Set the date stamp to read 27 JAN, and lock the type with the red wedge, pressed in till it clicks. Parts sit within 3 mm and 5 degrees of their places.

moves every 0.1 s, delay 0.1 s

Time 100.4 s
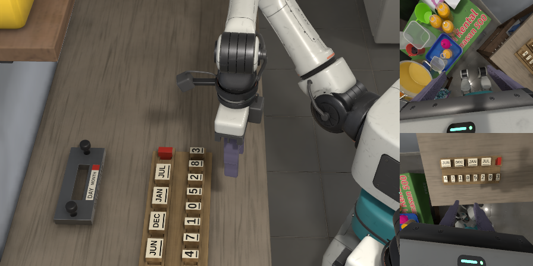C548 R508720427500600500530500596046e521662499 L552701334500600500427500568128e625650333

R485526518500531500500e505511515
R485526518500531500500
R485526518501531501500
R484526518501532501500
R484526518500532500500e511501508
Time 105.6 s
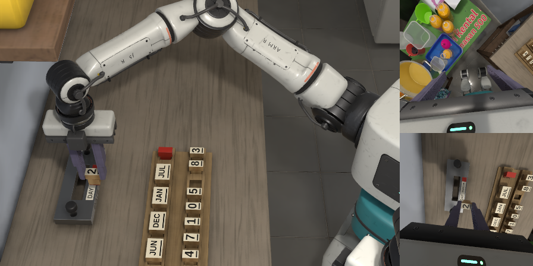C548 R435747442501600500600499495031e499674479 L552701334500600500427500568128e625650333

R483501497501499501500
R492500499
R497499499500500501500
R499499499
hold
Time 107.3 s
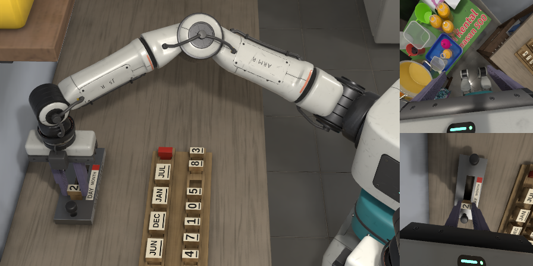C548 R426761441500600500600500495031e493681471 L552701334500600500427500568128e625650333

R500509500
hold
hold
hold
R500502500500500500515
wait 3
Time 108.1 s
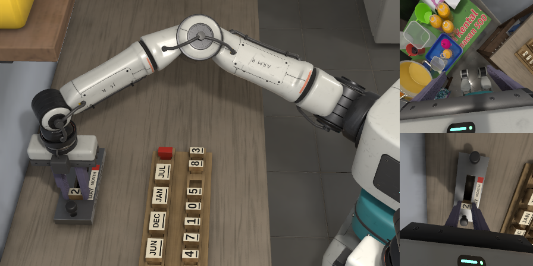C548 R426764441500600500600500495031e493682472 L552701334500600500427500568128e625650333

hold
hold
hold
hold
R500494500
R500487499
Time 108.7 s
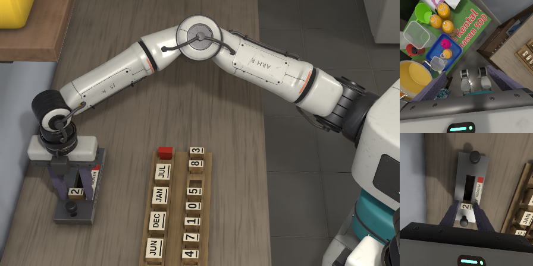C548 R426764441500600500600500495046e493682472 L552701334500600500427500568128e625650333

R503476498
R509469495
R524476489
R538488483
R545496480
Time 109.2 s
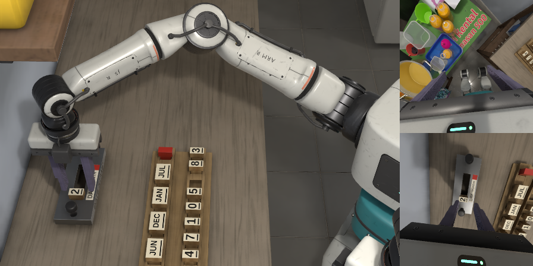C548 R431753438500600500600500495046e496675474 L552701334500600500427500568128e625650333

R547500479
R547501479
R547502479
R546502479
R546501478
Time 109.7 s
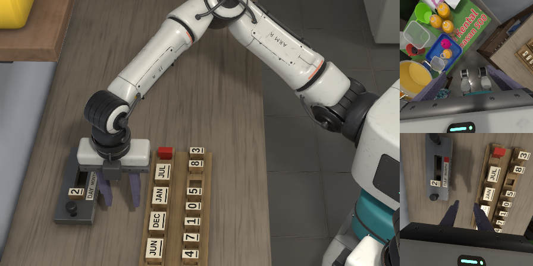C548 R453752428499600500600501495046e505667482 L552701334500600500427500568128e625650333

R547501478
R546501479
R542502481e504493496
R536501484499501499500e499501499
R524501489e498503500
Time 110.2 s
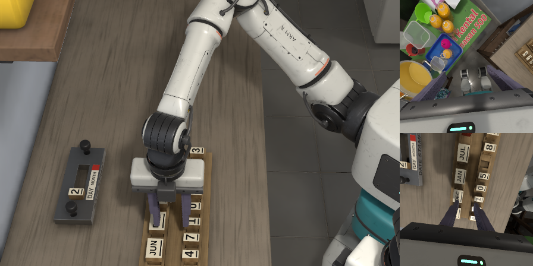C548 R481753415499600501600501495046e509660480 L552701334500600500427500568128e625650333

R514501494
R507500496
hold
R500500500
hold
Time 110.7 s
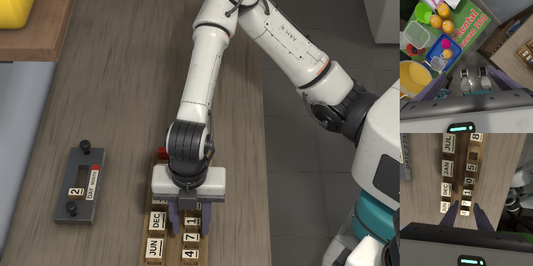C548 R488753411500600500600500494046e509660479 L552701334500600500427500568128e625650333

hold
R500500500
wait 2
R500504500500500500495
R500509500
R501515501
R501518501
R500516500
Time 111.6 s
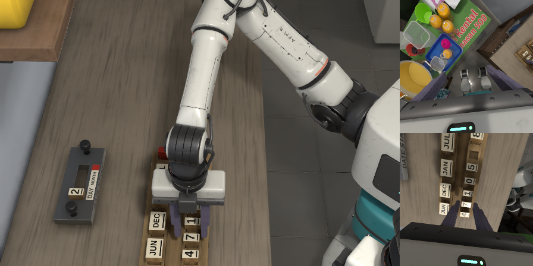C548 R488757412500600500600500494041e508661479 L552701334500600500427500568128e625650333

R500511500
R500506500
R500502500500499500500
hold
R500499500500500500460
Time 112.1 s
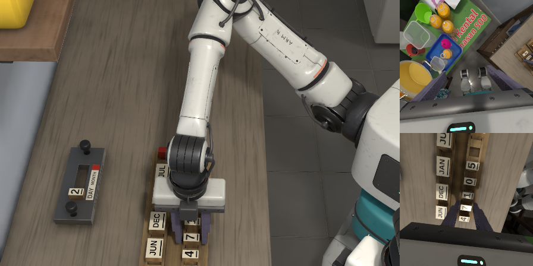C548 R488762412500600500600500494041e507663477 L552701334500600500427500568128e625650333

hold
R500500500
hold
hold
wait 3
R500494500
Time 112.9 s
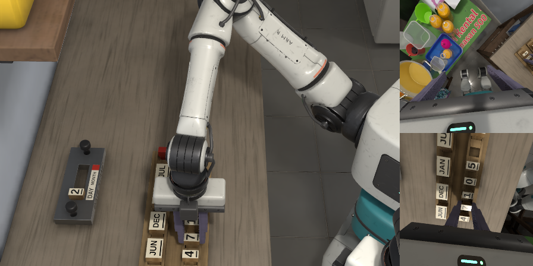C548 R488762412500600500600500495031e507662477 L552701334500600500427500568128e625650333

R500486500
R498473500
R495464503
R482468510
R467479518
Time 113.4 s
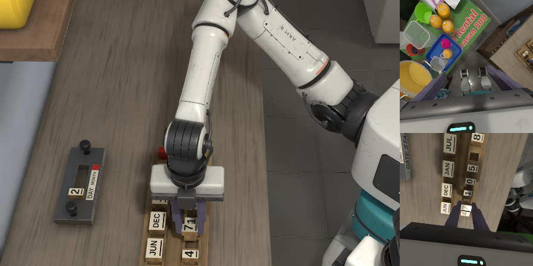C548 R487751412500600500600500495031e510661481 L552701334500600500427500568128e625650333

R457491523501500499500
R453500526
R452503526
R452503526
R452503527
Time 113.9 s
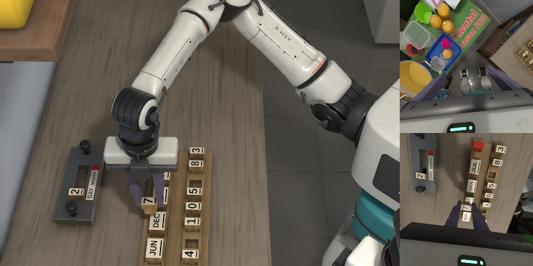C548 R465746425502600500600498495031e507667486 L552701334500600500427500568128e625650333

R452503527
R452503526
R452503525
R455502523
R461502521
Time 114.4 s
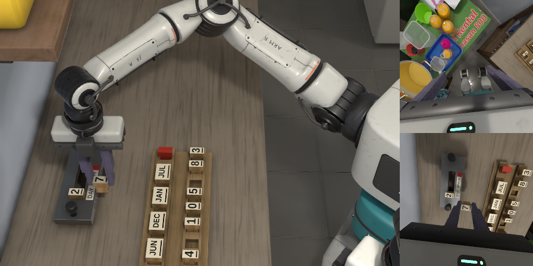C548 R439747440502600500600498495031e500674482 L552701334500600500427500568128e625650333

R473501514
R484501508
R492500503
R496500501
hold
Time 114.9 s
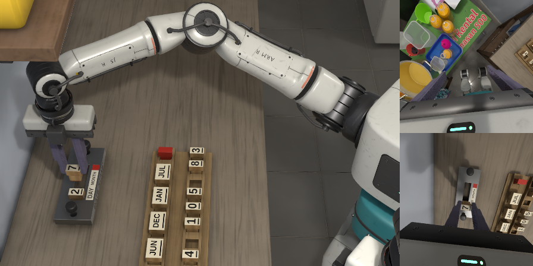C548 R426748447501600500600499495031e495678475 L552701334500600500427500568128e625650333

hold
hold
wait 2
R500505500
R500511500
R500517501500500501500
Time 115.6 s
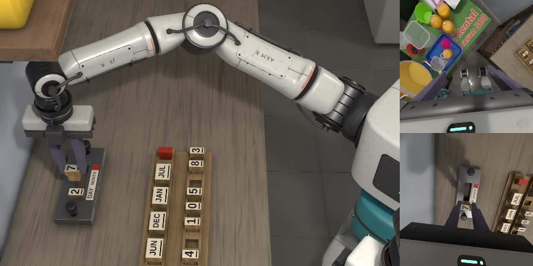C548 R426748447501600500600499495031e495679475 L552701334500600500427500568128e625650333

R500520501
R500519500
R500517500
R500514499
R500513499
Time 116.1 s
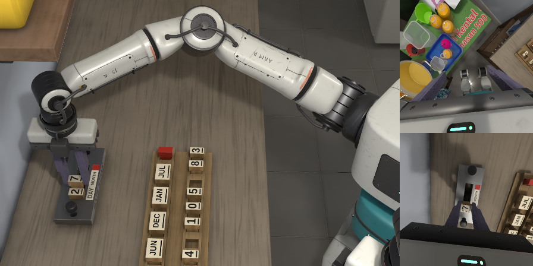C548 R426759447500600500600500495031e494681477 L552701334500600500427500568128e625650333

R500511499
R500508499
R500504499
hold
R500501500
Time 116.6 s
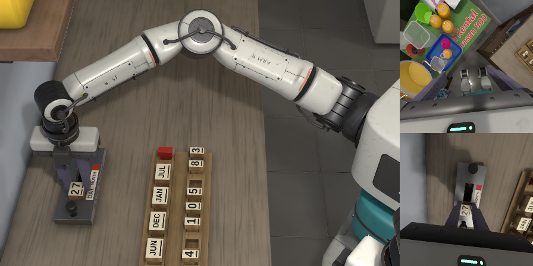C548 R426763447500600500600500495031e494683477 L552701334500600500427500568128e625650333

hold
R500501500500500500515
hold
hold
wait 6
R500494500
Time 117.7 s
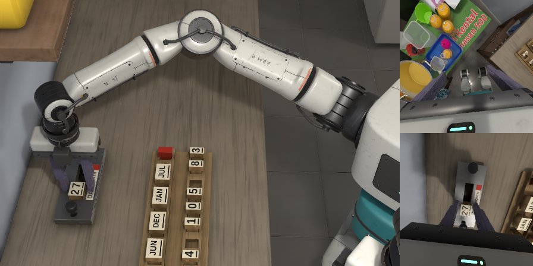C548 R426764447500600500600500495046e494683477 L552701334500600500427500568128e625650333

R501487500
R504477499
R511471498
R526477494
R541489492
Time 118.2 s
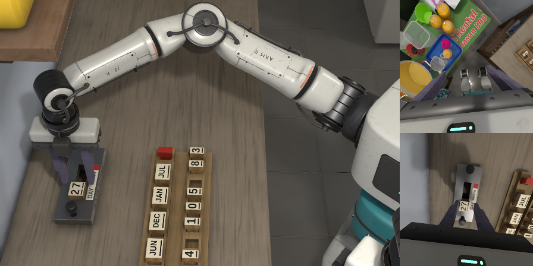C548 R427756446500600500600500495046e496679478 L552701334500600500427500568128e625650333

R548498491
R550502490
R551503490
R550502490
R545502491
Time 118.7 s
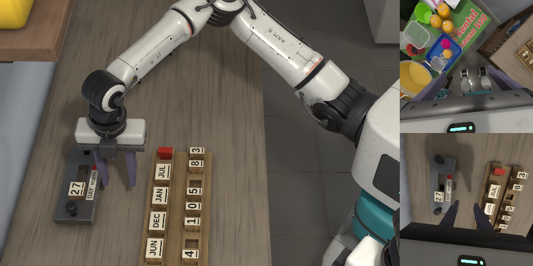C548 R453752441499600500600501495046e506674494 L552701334500600500427500568128e625650333

R538502492
R527502495
R516501497
R508500498
hold
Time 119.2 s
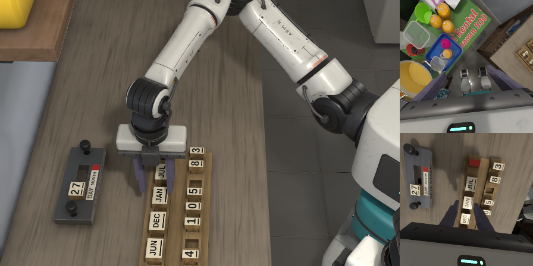C548 R471753437499600500600501495046e511672499 L552701334500600500427500568128e625650333

hold
R500501500
hold
hold
hold
R500504500499500499495
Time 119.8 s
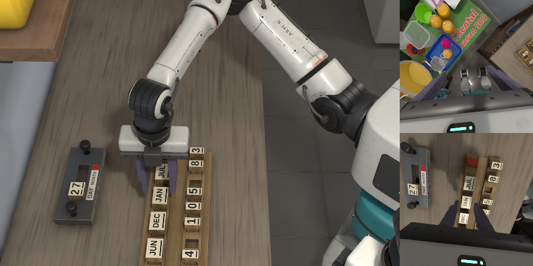C548 R472753437500600500600500495046e511672499 L552701334500600500427500568128e625650333

R500509500
R500514500500501500500
R500518500
R500516500
R500511500
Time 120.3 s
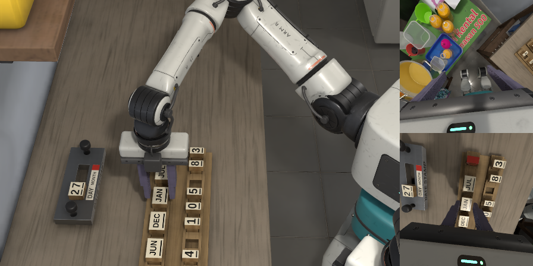C548 R472759437500600500600500494041e510675499 L552701334500600500427500568128e625650333

R501506500
hold
hold
R500499500500500500460
hold
hold
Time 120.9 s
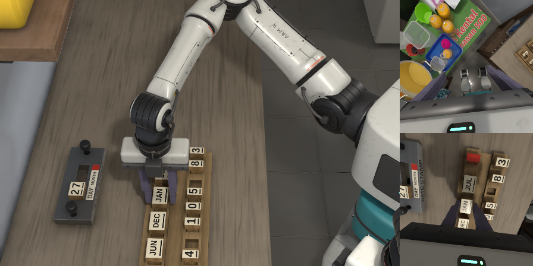C548 R472762437500600500600500494041e509676499 L552701334500600500427500568128e625650333

R499500500
hold
hold
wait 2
R500494500
R500486500
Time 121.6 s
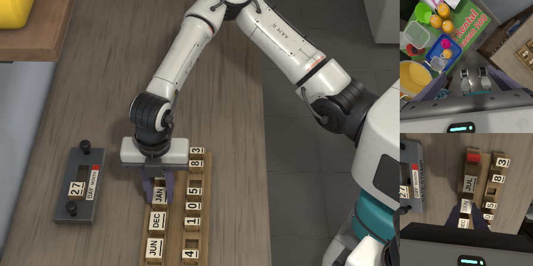C548 R472762437500600500600500494031e509676499 L552701334500600500427500568128e625650333

R499472500
R495464502
R479468507
R463480513
R453493517
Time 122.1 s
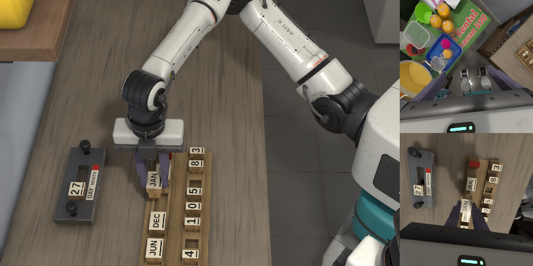C548 R470749438500600500600500494031e511672499 L552701334500600500427500568128e625650333

R450501518
R449503519
R448504518
R451504517
R457503515
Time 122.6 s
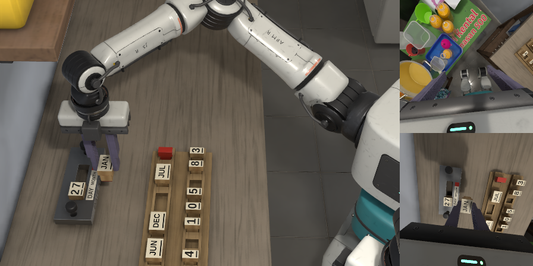C548 R444747447502600499600498494031e503676490 L552701334500600500427500568128e625650333

R470502510
R482501506
R491500503
R496500501
hold
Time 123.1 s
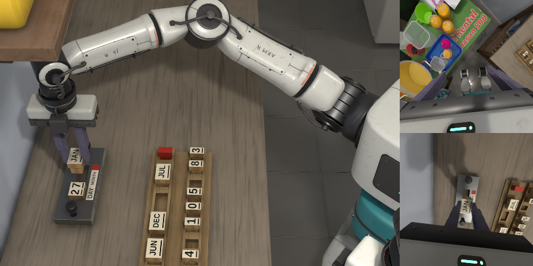C548 R427748453501600500600499494031e497679480 L552701334500600500427500568128e625650333

hold
hold
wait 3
R500505500
R500512500500499500500
R500518501
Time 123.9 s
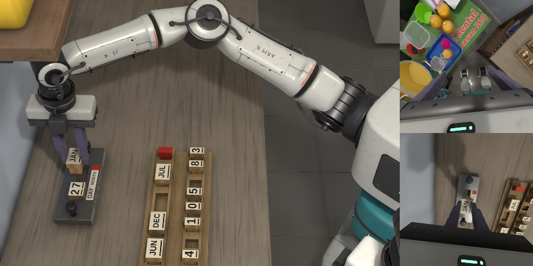C548 R426748453500600500600500494031e497679480 L552701334500600500427500568128e625650333

R499521501
R500519500
R500516499
R500515499
R500514499
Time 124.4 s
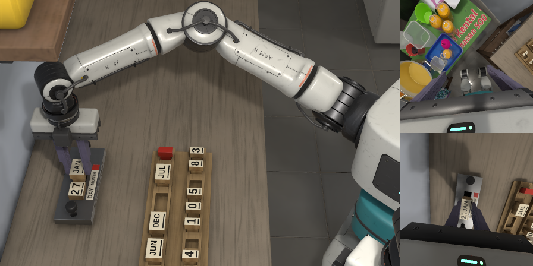C548 R426759454500600500600500495031e496682481 L552701334500600500427500568128e625650333

R500511499
R500508500
R500504500
hold
hold
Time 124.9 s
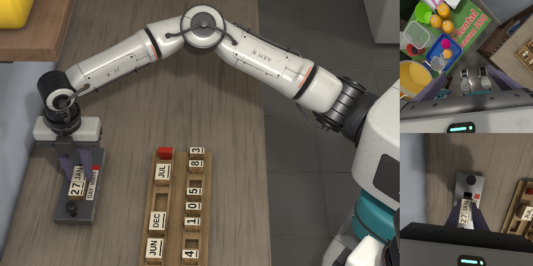C548 R426764453500600500600500495031e495684481 L552701334500600500427500568128e625650333

R500501500501500500515
hold
R500501500500500500500
hold
hold
hold
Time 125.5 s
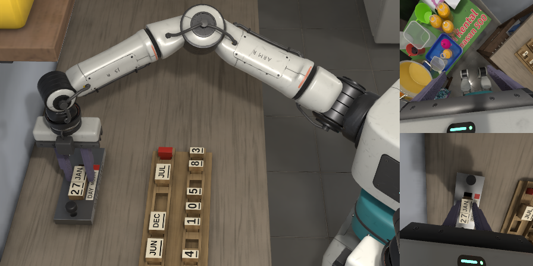C548 R426764453500600500600500495046e495684481 L552701334500600500427500568128e625650333

hold
hold
R500494500
R501487500
R505476502
R512470505
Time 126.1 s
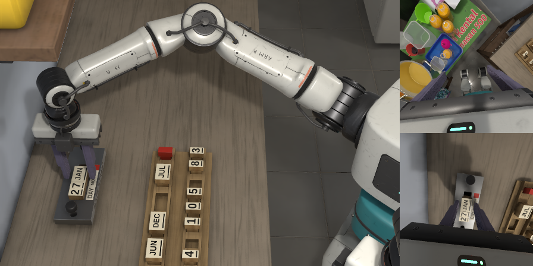C548 R427760453500600500600500495046e495683481 L552701334500600500427500568128e625650333

R524478510e515496530
R535490513e519506543
R539498514e522506541
R539501513e525498533
R540502514e526494528
